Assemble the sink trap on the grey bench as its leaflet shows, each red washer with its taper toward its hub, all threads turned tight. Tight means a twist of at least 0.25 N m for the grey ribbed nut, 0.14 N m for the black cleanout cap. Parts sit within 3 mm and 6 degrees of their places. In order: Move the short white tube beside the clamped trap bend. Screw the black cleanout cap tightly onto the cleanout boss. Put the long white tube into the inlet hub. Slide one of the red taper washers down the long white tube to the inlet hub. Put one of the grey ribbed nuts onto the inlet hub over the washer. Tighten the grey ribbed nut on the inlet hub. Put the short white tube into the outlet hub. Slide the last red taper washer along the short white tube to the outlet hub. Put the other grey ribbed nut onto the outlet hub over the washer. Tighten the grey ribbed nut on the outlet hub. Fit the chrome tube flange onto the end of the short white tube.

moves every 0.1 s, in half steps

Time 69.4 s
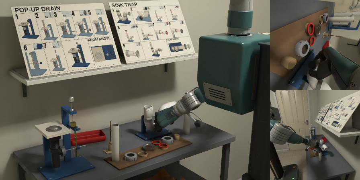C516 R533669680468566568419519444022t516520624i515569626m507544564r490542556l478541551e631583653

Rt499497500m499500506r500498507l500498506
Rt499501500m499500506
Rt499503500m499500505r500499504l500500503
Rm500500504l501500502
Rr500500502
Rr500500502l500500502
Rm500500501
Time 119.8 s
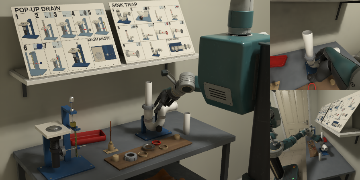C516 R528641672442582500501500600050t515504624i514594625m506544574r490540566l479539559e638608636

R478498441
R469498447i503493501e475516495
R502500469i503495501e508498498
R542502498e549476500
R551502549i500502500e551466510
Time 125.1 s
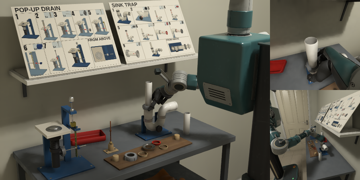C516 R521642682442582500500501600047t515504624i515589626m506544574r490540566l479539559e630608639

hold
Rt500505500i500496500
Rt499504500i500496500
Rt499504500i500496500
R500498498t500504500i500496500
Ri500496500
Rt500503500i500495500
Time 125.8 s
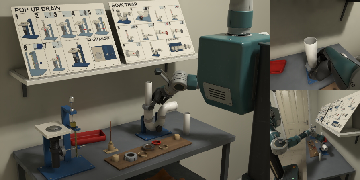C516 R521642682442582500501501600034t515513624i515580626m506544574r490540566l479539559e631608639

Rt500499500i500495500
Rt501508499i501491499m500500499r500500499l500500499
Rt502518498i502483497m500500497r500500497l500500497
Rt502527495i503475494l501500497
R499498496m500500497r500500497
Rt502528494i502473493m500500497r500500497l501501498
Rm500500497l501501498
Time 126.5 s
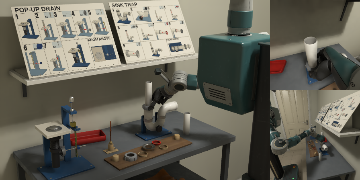C516 R521642682442582500501501600030t515516624i515577625m506544570r490540562l479540556e630608639

Rm500500497r500500497l500500498
Rt503527494m500500497r500500497l500500498
hold
Rm500500497r500501497l500501498
hold
hold
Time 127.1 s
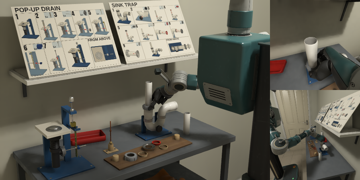C516 R521642682442582500500501600030t514516624i514577625m506544564r490541557l479541552e630608639

R501498496502512500500m500501498r499501499l500501499
R501498496500522500500
R501498494500528500500
R501500494500530500500t505527494r500502499
R501500494502532498500
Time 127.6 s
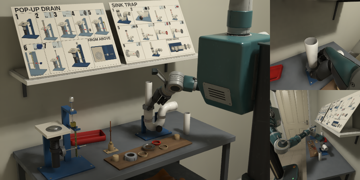C516 R521642682443581510518501598030t511516624i515577626m506545563r490543556l478542551e626611637

R503500495502530498500e468516492
R503500495502524500500t508527494
R503500495502518500500
R502498498500498500500
Rt510527494
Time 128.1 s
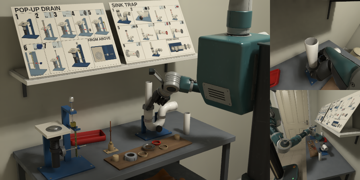C516 R521642682444582515528502596030t511516624i516577626m506545563r490543556l478542551e622614636

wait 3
Rt507521497i501479496
Rt502507499i500493499
Rt500499500i500501500
Rt500499500i500501500
Rt501499500i500502500
Rt501498500i500502500
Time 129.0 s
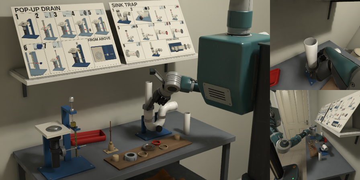C516 R521642682444582515527501596034t512513624i516580626m506545563r490543556l478542551e623613636

Rt501495500i500505500m500500502r500499501l500499501
Rt502493500i499507499m500499506r500500503l500500503
Rt502495500i499505499m500498507r500499504l500499504
Rt502498500i499502500m500499507r500498507l501497504
Rm500500506l501498505
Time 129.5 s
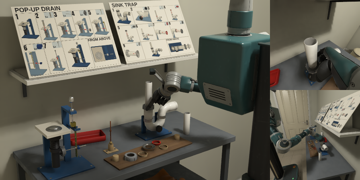C516 R521642682444582515527501596043t514507624i515587625m506543570r490542561l478540555e623613636

Rt501501500i500499500r500500503
Rr500500502
Rm500500501r500500502l500500502
hold
Rr500499501
R504498497
R523496491
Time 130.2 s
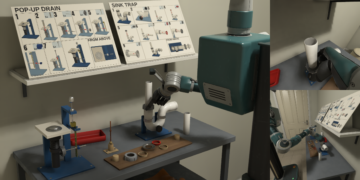C516 R521642682444582515527501596042t515508624i515586625m506543574r490540566l478539560e623613636

R548494486500498500500t500503500i500496500
R581482488500490500500t500505500i500494500
R607472493502478500500t500505500e632436506
R622464510502462500500t500504500i500496500e659392509
R625470524500450500500t500499500i500499500e658358505
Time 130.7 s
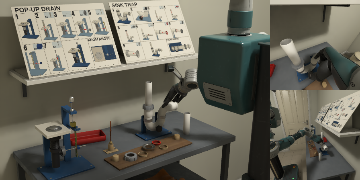C516 R539638680443582510518500598035t515512624i515580625m506543574r490540566l478539560e648602636

R620490541500444500500t500504500i500495500l501500499
R609514548500444500500t500501500i500499500l501500500
R582526545500458500500t500504500i500497500
R554524536500472502500t500501500i500502500
R535528524500478502500
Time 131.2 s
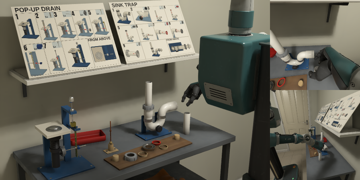C516 R566640690445582485474501597030t515515624i515577625m506543574r490540566l479539560e668575636

R533526522502480500500
R533528522502482500500
R531530524502482500500
R529534525502480500500
R525536524502480500500e487552494
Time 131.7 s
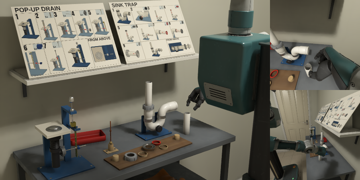C516 R574646696447582477460500592031t515515624i515578625m506543574r490540566l479539560e667575637

R525536524500478500500e483568487
R524536520500480500500
R522530518502482502500
R512522510502488500500
hold
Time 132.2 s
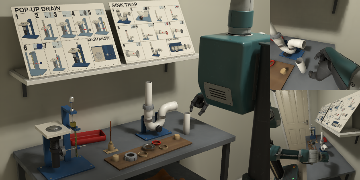C516 R580655702452582469445499584031t515515624i515578625m506543574r490540566l479539560e663588635

hold
R499498496500500500500
hold
hold
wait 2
R497496496
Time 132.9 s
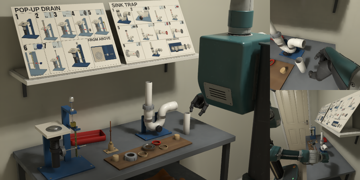C516 R580656702452582468444500583031t515515624i515578625m506543574r490540566l479539560e662588635

hold
R497498496
hold
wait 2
R483506485
R468514472500498500500
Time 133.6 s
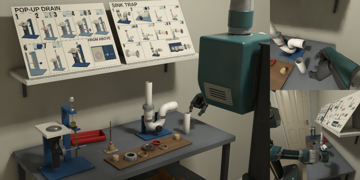C516 R579656701452582468444500583031t515515624i515578625m506543574r490540566l479539560e662589635

R456518462
R454512464500498500500
R459510467
R468504474
R482500483
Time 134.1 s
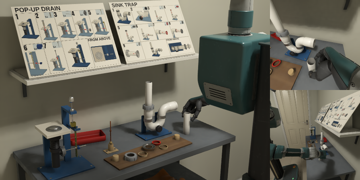C516 R569660694453582467443500582031t515515624i515578625m506543574r490540566l479539560e660591636

hold
hold
Rt500503500i500497500
R500500498t500505500i500495500
hold
Rt500504500i500495500
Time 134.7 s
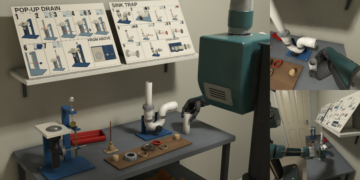C516 R568660693453582467443500582025t515519624i515574625m506543574r490540566l479539560e660591636

Rt500503500i500496500
Rt500503500i500496500
Rt500503500i500496500
Rt500504500i500496500
Rt500504500i500496500
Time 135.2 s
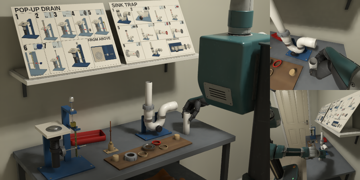C516 R568660693453582467443500582018t515523624i515569625m506543574r490540566l479539560e660591636

Rt500501500i500495500
Rt500504499i500495499l500500499
Rt500510497i501490497m500500497r500500497l500500498
Rt501516496i502486496l501500497
Rm500500497r500500497
Rt502516497i502486496m500500497r500500497l501500497
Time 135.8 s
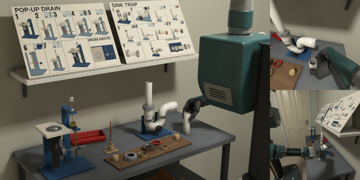C516 R568660693453582467443500582015t515525624i515567625m506543571r490540563l479539557e660591636

Rm500500497r500500497
Rm500500497r500500497l500500498
Rt501515496i502485496m500500497r500500497l500500498
hold
Rm500500497r500501498l500501498
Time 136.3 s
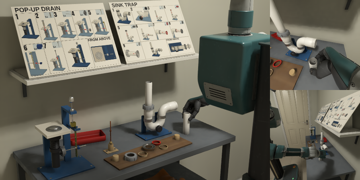C516 R568660693453582467443500582015t515526624i516567625m506544567r490540559l479539554e660591636

hold
hold
R499478496t501512497i501487497m500501498r499501499l500501499
R500458498t501510497i501489497
R502440502500502500500t501509498i501490497r500501499l500501499
R507440505494504501500t501508498i501491497m500501499r500501499l500501499
